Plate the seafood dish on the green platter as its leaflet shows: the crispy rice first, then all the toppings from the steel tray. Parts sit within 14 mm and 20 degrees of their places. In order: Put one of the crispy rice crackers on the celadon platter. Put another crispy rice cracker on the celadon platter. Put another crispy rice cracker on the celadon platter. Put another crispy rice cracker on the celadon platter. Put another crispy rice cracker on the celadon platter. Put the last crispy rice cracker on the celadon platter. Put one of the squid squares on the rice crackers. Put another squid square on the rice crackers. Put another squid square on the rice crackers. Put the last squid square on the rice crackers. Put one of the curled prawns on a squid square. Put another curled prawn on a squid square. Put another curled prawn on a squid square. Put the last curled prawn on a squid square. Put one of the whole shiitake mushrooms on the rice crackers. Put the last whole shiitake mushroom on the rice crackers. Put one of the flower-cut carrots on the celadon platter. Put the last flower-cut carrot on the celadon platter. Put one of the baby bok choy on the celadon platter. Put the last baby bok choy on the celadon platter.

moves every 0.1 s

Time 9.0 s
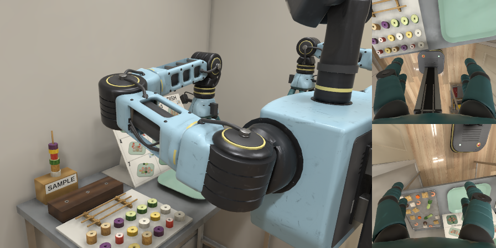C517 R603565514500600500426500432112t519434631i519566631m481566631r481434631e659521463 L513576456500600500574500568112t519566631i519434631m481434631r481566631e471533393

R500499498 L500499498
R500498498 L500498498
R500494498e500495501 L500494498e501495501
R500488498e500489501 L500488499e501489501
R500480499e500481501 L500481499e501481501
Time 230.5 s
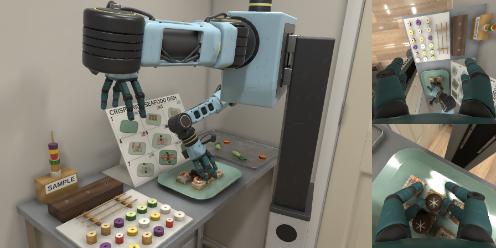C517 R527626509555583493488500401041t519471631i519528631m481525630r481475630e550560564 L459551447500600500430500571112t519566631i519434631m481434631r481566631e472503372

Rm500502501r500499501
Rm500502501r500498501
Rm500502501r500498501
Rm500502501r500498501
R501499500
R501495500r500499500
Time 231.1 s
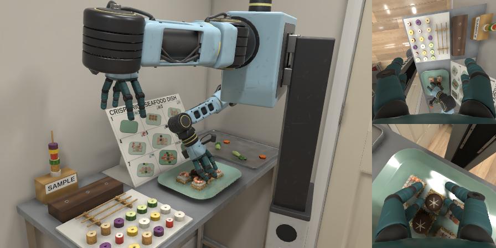C517 R527626509555583493488500401041t519471631i519528631m481528631r481472631e550560564 L459551447500600500430500571112t519566631i519434631m481434631r481566631e472503372

R502489502
R504481511500501501500
R509477523
R515481542500505501500
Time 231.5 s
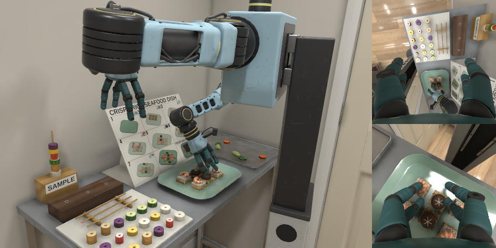C517 R528620513554584493487500401041t519471631i519529631m481528631r481472631e552558568 L459551447500600500430500571112t519566631i519434631m481434631r481566631e472503372

R521489558500509501500
R525496570500515501500
R527499574500520501500
R527500575501524502500
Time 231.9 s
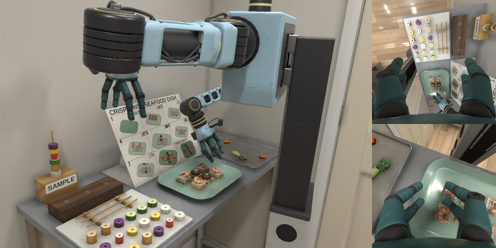C517 R535618536550585483470499405041t519471631i519529631m481528631r481472631e567548582 L459551447500600500430500571112t519566631i519434631m481434631r481566631e472503372

R527500574502527502500
R526500573502528503500
R526500573502528503500
R525500573502528503500t500501500i500499500
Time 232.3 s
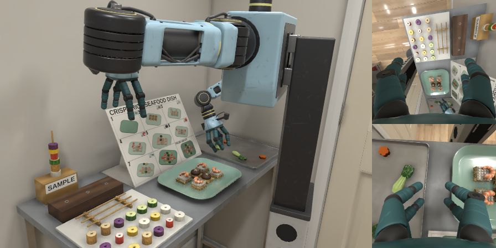C517 R543619561539587469440499420041t519471631i519529631m481528631r481472631e583531590 L459551447500600500430500571112t519566631i519434631m481434631r481566631e472503372

R525500573503528502500
R525500573503528502500
R525500573503527502500
R524502573504527502500
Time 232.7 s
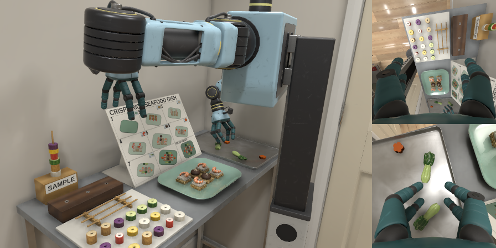C517 R550619586526588461418499443040t519472631i519528631m481528631r481472631e590519592 L459551447500600500430500571112t519566631i519434631m481434631r481566631e472503372

R523504570504527501500
R520509563504526501500
R518514552503524501500
R513518535503518501500
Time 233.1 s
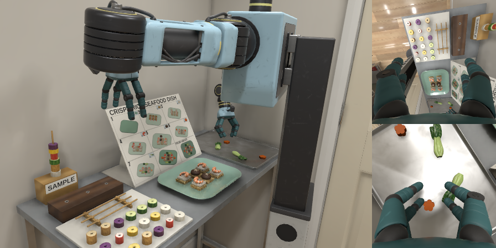C517 R555622606513590458405499468039t519472631i519528631m481528631r481472631e590519592 L459551447500600500430500571112t519566631i519434631m481434631r481566631e472503372

R508519519502512500500
R503514507502506500500
hold
hold
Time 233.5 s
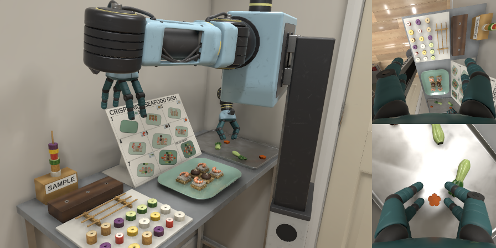C517 R557627611508590458402499478039t519472631i519528631m481528631r481472631e588524591 L459551447500600500430500571112t519566631i519434631m481434631r481566631e472503372

hold
hold
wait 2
R500499498
R499499498
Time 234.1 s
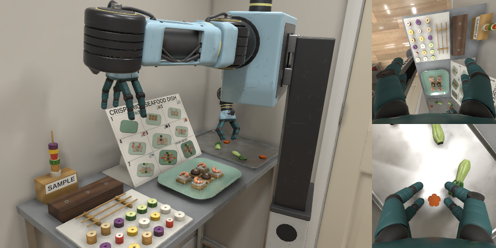C517 R557627611508591459402499478039t519472631i519528631m481528631r481472631e588524591 L459551447500600500430500571112t519566631i519434631m481434631r481566631e472503372

hold
hold
hold
R500503498500501499500
R500506497
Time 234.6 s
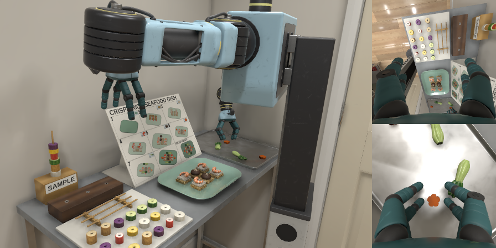C517 R557627611509591459402499478039t519472631i519528631m481528631r481472631e588524591 L459551447500600500430500571112t519566631i519434631m481434631r481566631e472503372

R500510497
R501511498t500506500i500495500m500495500r500505500
R501509499
R501507499i500495500m500495500r500505500
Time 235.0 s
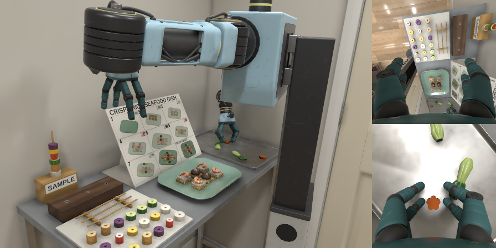C517 R556630610509590458402500479034t519475631i519526631m481526631r481474631e587528590 L459551447500600500430500571112t519566631i519434631m481434631r481566631e472503372

Rt500502499m500497499
Rt500504499i500494499m500493499r500506499
R501502500
R500500500m500495499
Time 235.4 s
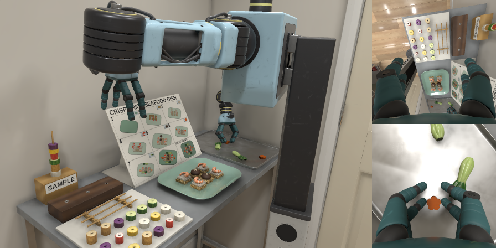C517 R556631610509591459402500479023t519481631i519519631m481522631r481477631e587528590 L459551447500600500430500571112t519566631i519434631m481434631r481566631e472503372

R501495500t500498501i500502501m500500501r500502501
R501490499i500503501
R501484499
R501482499t500499500m500499500
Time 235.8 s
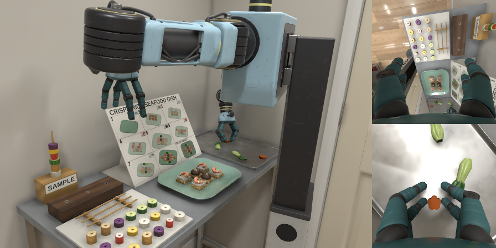C517 R557629610509591459402500479025t519479631i519521631m481523632r481478632e588526591 L459551447500600500430500571112t519566631i519434631m481434631r481566631e472503372

R501486499i500501500m500498500
R500492498
Rr500502499
Rm500498499
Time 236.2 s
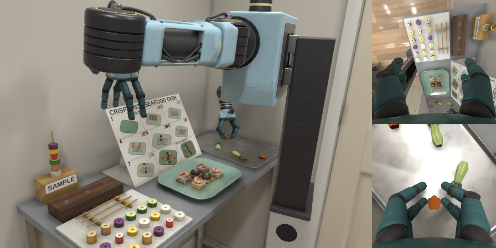C517 R557625610509591459402500479027t519479631i519521631m481523632r481478632e589523591 L459551447500600500430500571112t519566631i519434631m481434631r481566631e472503372

hold
Rm500497499
R500494498500501500500
R499484496500502500500r500502499
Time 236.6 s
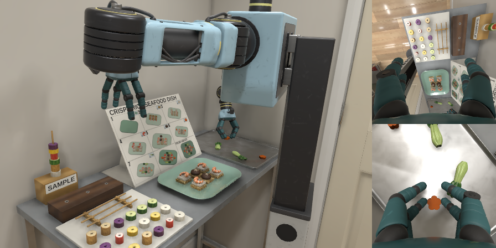C517 R556625610509591458402500479027t519479631i519521631m481522631r481478631e589523591 L459551447500600500430500571112t519566631i519434631m481434631r481566631e472503372

R494475487500503500500
R486470469500506500500m500497499
R477474450500509500500
R470483434499512500500
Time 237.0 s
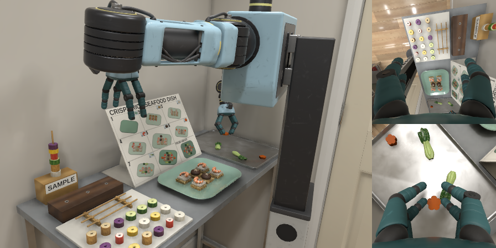C517 R552616602507591459401500485027t519479631i519521631m481522631r481478631e592512592 L459551447500600500430500571112t519566631i519434631m481434631r481566631e472503372

R467492427499513500500
R464497424499515501500r500503500
R464499424499515501500
R463499424499516501500
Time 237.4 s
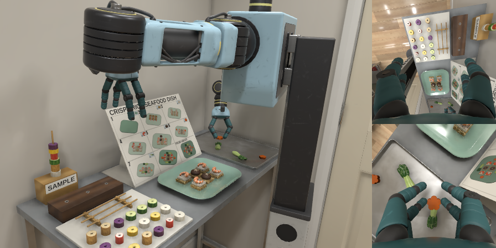C517 R543615581501591459400501499027t519479631i519521631m481522631r481478631e593509592 L459551447500600500430500571112t519566631i519434631m481434631r481566631e472503372

R463499423499515501500
R463499424499515501500
R464499424499515501500r500504499e489535498
R464499424499516501500
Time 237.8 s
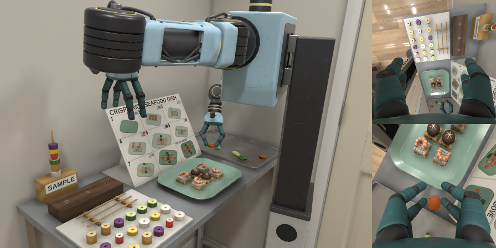C517 R529615552493591459402501519027t519479631i519521631m481522631r481478631e591518592 L459551447500600500430500571112t519566631i519434631m481434631r481566631e472503372

R463498424500516501500
R463498425500516501500
R464498426500516501500
R464499426500516501500
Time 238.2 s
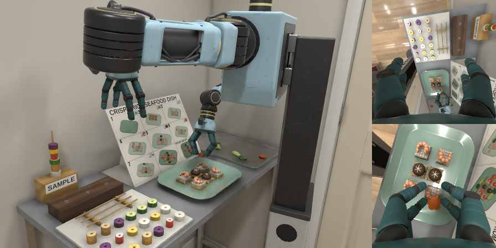C517 R519615529486591460406500534027t519479631i519521631m481522631r481478631e584536587 L459551447500600500430500571112t519566631i519434631m481434631r481566631e472503372

R465500426500515501500
R465503427500515501500
R467509432500514501500
R473519442500513500500e471542451
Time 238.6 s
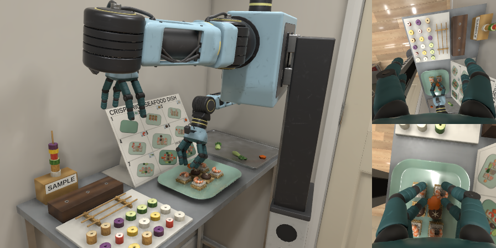C517 R507615504479591463413500550027t519479631i519521631m481522631r481478631e573557572 L459551447500600500430500571112t519566631i519434631m481434631r481566631e472503372

R481526457500510500500
R490528474500507500500
R496523488500504501500m500496500r500504499
R500514497m500496499r500504498
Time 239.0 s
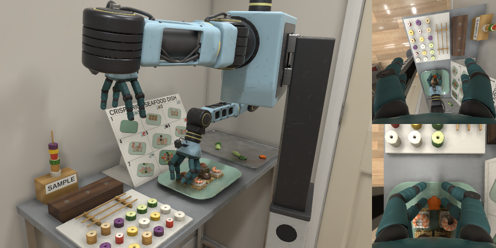C517 R500623489475591466420500560027t519479631i519521631m481522631r481478631e568565561 L459551446500600500430500571112t519566631i519434631m481434631r481566631e472503372

hold
hold
hold
hold
hold
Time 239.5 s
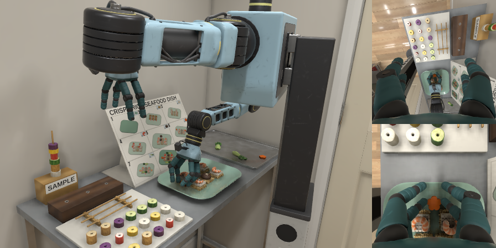C517 R500626489474590466420500560027t519479631i519521631m481522631r481479630e568566560 L459551447500600500430500571112t519566631i519434631m481434631r481566631e472503372

Rr500504500
R502500502
hold
R502500502r500504499
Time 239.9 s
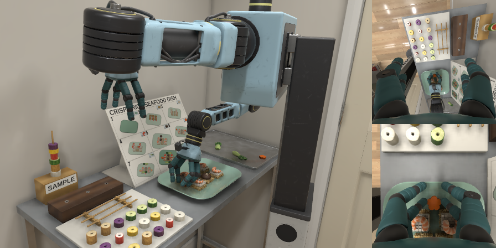C517 R500626489474590466420500560027t519479631i519521631m481522631r481478631e569566561 L459551447500600500430500571112t519566631i519434631m481434631r481566631e472503372

hold
hold
R501500500
R501501500
R501505499
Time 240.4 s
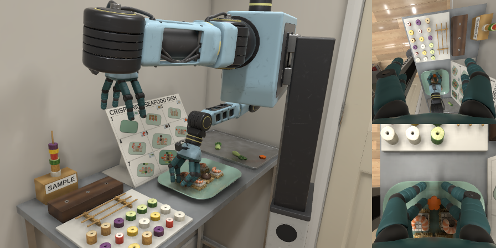C517 R500626489474590466420500560027t519479631i519521631m481522631r481479631e569566561 L459551447500600500430500571112t519566631i519434631m481434631r481566631e472503372

R502510499500500499500t500496500i500504500m500501500r500499500
R502511499t500495500i500505500m500502500r500497500
R501509499m500503500
R501505500m500503500r500497500
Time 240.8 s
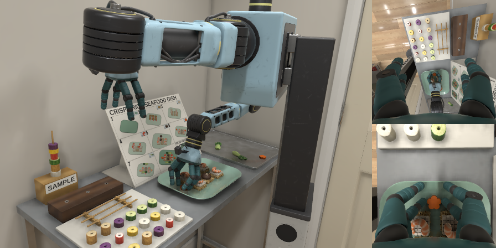C517 R500629489475591466420500560035t519474631i519525631m481524631r481476631e568566560 L459551447500600500430500571112t519566631i519434631m481434631r481566631e472503372

Rm500503500r500497500
hold
R501501500
Rm500502500
Rm500503500
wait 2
R501495500
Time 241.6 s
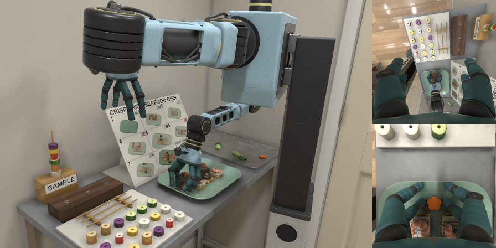C517 R500630489475591466420500560037t519474631i519526631m481526631r481474631e568566559 L459551447500600500430500571112t519566631i519434631m481434631r481566631e472503372

R502488501r500499500
R507475505
R516467513500499500500t500498500i500502500r500498500
R534470527500494500500
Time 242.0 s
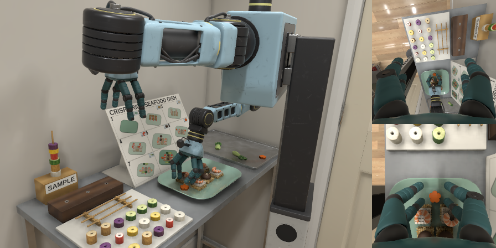C517 R502623490475591466420500560037t519473631i519527631m481528631r481473631e570565562 L459551447500600500430500571112t519566631i519434631m481434631r481566631e472503372

R551480541500488500500e535460549
R564491550500479500500
R570497554500471500500
R572500555500465499500
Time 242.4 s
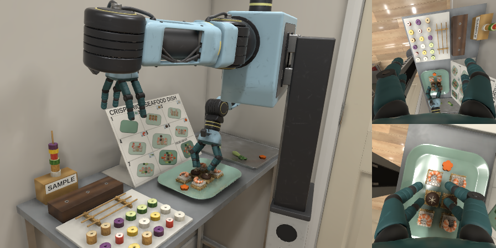C517 R523618508483591461408499538040t519472631i519528631m481528631r481472631e582549579 L459551447500600500430500571112t519566631i519434631m481434631r481566631e472503372

R571500555500462499500
R571500555499461499500
R571500556499461499500
R571500556499461499500
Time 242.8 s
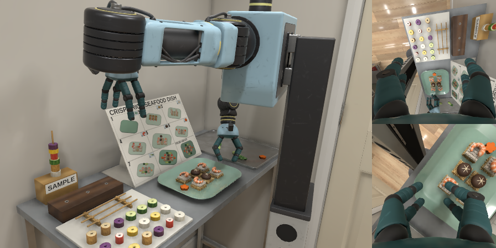C517 R547618527502591458400500494040t519472631i519528631m481528631r481472631e591525590 L459551447500600500430500571112t519566631i519434631m481434631r481566631e472503372

R571500557500460499500
R571500557500460499500
R572500558500460499500
R572501558500460499500
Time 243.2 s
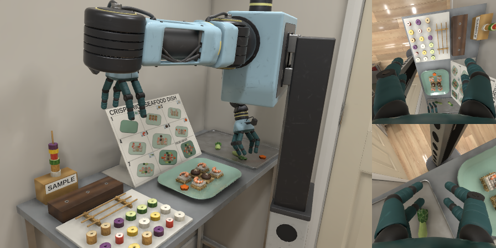C517 R571618548521591463413500450040t519472631i519528631m481528631r481472631e596507591 L459551447500600500430500571112t519566631i519434631m481434631r481566631e472503372

R570502557500461499500
R564508553500463499500
R555513546500466499500
R539519533500474499500
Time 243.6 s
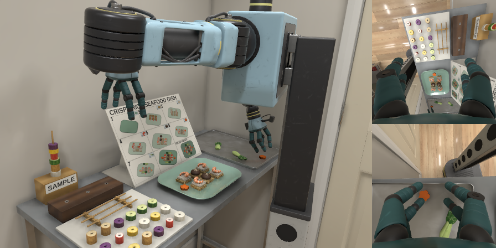C517 R589620564533590473438499422040t519472631i519528631m481528631r481472631e597500591 L459551447500600500430500571112t519566631i519434631m481434631r481566631e472503372

R524520520501482500500
R512515509501490500500
R505508503
hold
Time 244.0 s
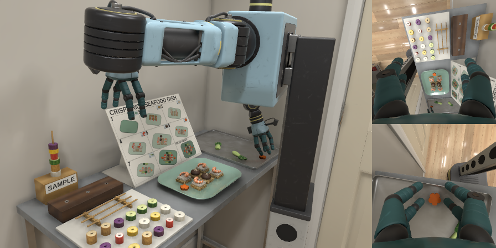C517 R595626569537590479451499413040t519472631i519528631m481528631r481472631e596503591 L459551447500600500430500571112t519566631i519434631m481434631r481566631e472503372

hold
hold
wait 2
R501500498
hold
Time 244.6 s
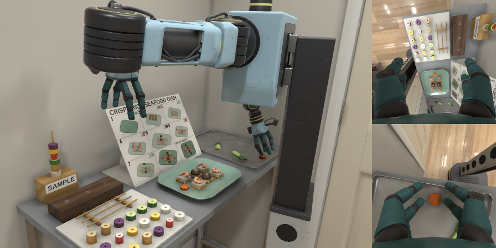C517 R595626569537591479452500412040t519472631i519528631m481528631r481472631e596504591 L459551447500600500430500571112t519566631i519434631m481434631r481566631e472503372

hold
R500499499
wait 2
R500505499
R499510499501501500500
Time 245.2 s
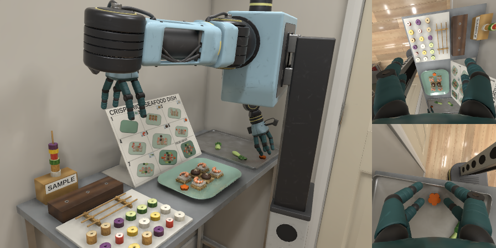C517 R595626569537591479452500412040t519472631i519528631m481528631r481472631e596504591 L459551447500600500430500571112t519566631i519434631m481434631r481566631e472503372

R499513499
R499513499t500505500i500494500m500495500r500505500
R500510499500501500500
R501507499t500505500i500494500r500505500
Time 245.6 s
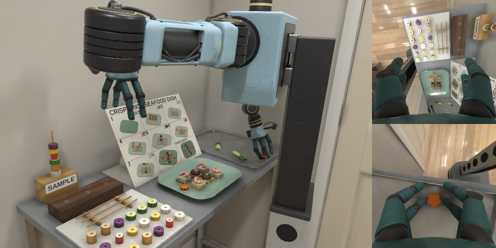C517 R594631569537591479451500413033t519475631i519524631m481525631r481475631e596509591 L459551447500600500430500571112t519566631i519434631m481434631r481566631e472503372

Rt500503499i500496499m500497499
Rt500504499i500495498m500494499r500506499
R501502500i500495499
R501500499
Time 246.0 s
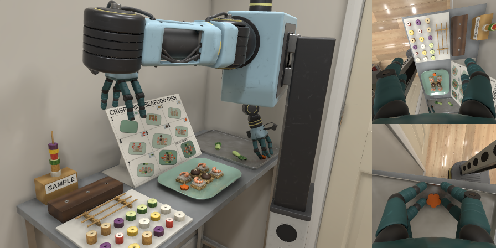C517 R594631569537591479450501413025t519479630i519520630m481522630r481476631e596509591 L459551447500600500430500571112t519566631i519434631m481434631r481566631e472503372

R501496499t500501500m500496500r500506499
R501491499t500498501i500504501m500500501r500502501
R501485499
R500482499
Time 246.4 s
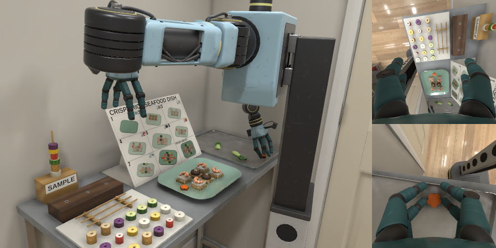C517 R594629569537591479450500413025t519479631i519520631m481523631r481477631e596506591 L459551447500600500430500571112t519566631i519434631m481434631r481566631e472503372

R500486499r500502500
R501492499
hold
Rm500498500r500502499
